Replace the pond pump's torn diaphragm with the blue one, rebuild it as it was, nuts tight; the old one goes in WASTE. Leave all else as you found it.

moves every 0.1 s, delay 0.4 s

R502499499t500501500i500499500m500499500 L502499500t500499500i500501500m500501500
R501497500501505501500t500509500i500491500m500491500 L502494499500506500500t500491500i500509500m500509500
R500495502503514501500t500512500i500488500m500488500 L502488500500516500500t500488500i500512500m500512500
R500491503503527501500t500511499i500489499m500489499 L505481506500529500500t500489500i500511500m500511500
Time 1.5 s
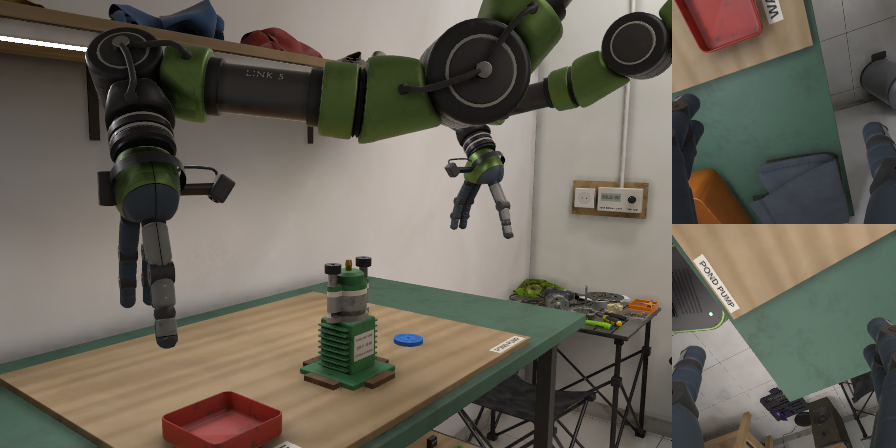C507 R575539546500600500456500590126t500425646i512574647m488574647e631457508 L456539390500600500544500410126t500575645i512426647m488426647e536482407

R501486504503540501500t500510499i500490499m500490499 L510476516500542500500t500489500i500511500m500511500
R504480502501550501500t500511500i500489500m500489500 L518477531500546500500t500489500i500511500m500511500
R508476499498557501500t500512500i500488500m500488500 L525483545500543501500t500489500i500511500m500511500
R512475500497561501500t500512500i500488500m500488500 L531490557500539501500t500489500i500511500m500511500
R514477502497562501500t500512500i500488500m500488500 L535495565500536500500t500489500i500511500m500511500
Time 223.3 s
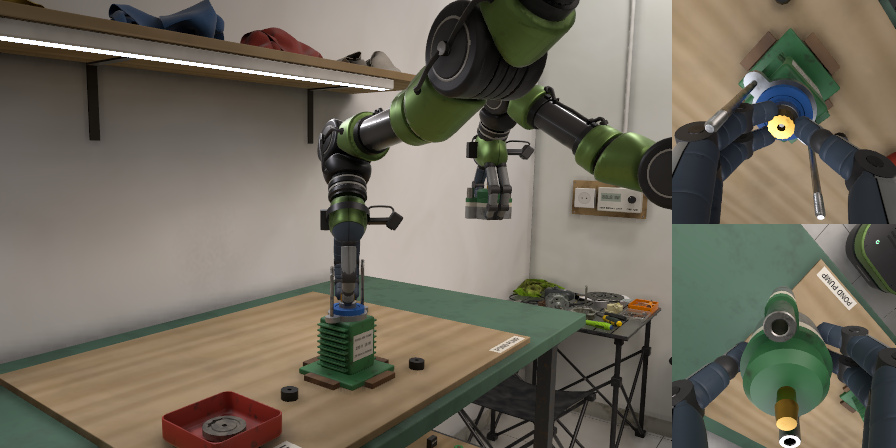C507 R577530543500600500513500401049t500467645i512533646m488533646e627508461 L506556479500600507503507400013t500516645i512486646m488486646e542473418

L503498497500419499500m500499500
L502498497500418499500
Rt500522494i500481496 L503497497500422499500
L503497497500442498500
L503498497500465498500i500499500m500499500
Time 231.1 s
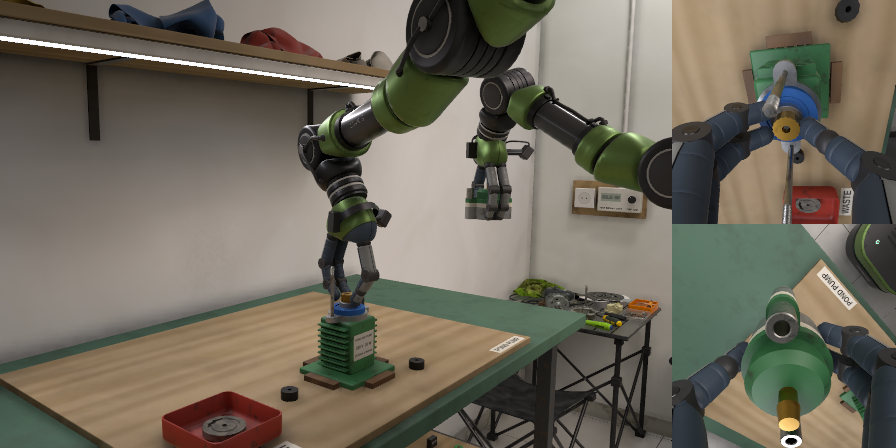C507 R577530543500600500513500401049t500467645i512534646m488533647e627508461 L506557480493600505577508437019t500520644i512483646m488484645e537474415

Li500498500m500498500
L501499498t500501501i500497500m500496500
Lt500503502i500497501m500496501
Lm500497501
Lt500499502i500502501m500502501
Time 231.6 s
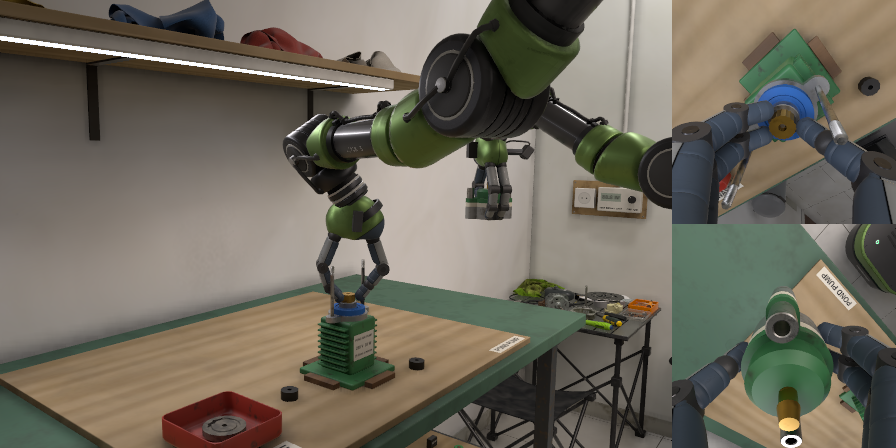C507 R577530543500600500513500401049t500467645i512534646m488533647e627508461 L507556480493600499599507512018t500518643i512483646m488484645e539486405

Lt500497501i500504501m500504501
Lt500496500i500505500m500505500
L500499498500501501500t500495499i500504499m500503499
L500499498500505501500t500484493i500513495m500512495
L500499498500524501500t500480491i500516494m500515494
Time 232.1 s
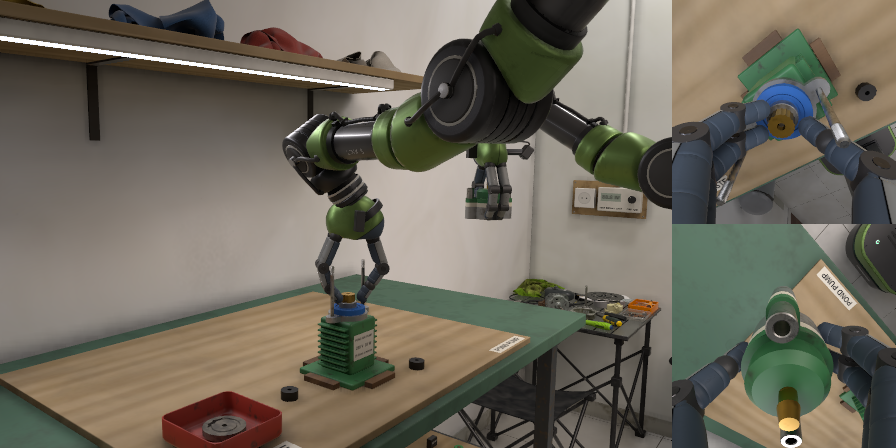C507 R577530543500600500513500401049t500467645i512534646m488533647e627508461 L507556480493600499599507514020t500519646i512482647m488482647e539486405

L500499497500546500500t500485493i500512495m500510496
L500498497500565500500t500485493i500512495m500510496
L499498497500575499500t500483492i500513494m500512495
L499498497500580499500t500480491i500515494m500514495
L499498497500582499500t500478489i500517493m500515494
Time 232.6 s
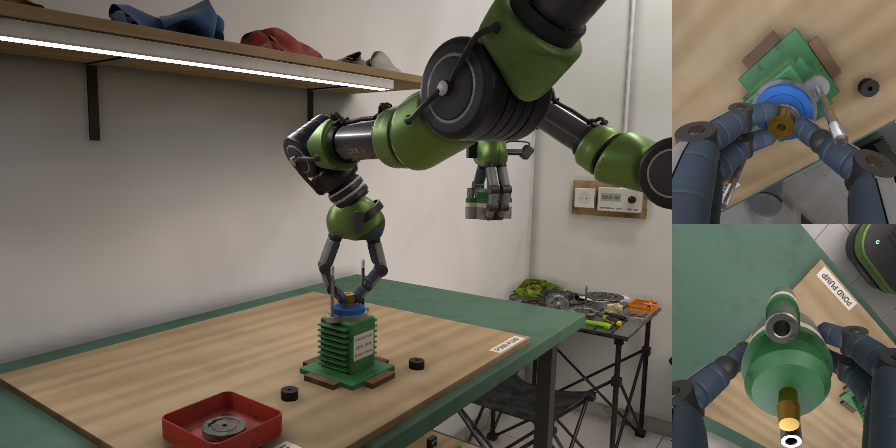C507 R577530543500600500513500401049t500467645i512534646m488533647e627508461 L507557480492600500600508496010t500515644i512486646m488487645e539484408

L499498497500583499500t500476488m500515493
L499498496499579500500t500477489
L500498496499559500500t500478489m500513494
L500498496499536501500
Lt500480491i500516493m500512495
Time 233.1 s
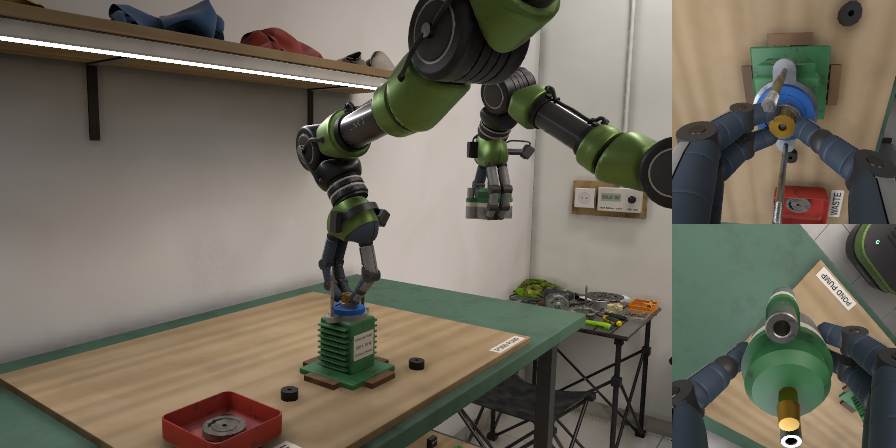C507 R577530543500600500513500401049t500467645i512534646m488533647e626508461 L506557480497600508550508414010t500515644i512487646m488489645e537468419

L501498497t500482492i500514494m500511496
Lt500487495i500511496m500507498
Li500511495
Lt500490496i500508496m500505498
Lt500496499i500503499m500502499
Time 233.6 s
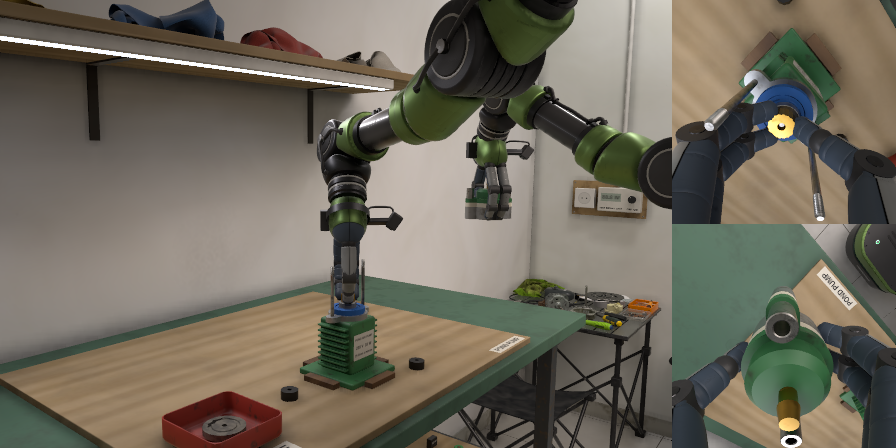C507 R577530543500600500513500401049t500467645i512534646m488533647e627508461 L506557479500600507501507400010t500514644i512486646m488489645e542474418

L501498498500495500500t500501500i500499500m500499500
L501499498500476500500t500502500i500498500m500498500
L502499498500453500500t500503500i500497500m500497500
L502499498500434500500t500503500i500496500m500497500
L503498497500424499500t500502499
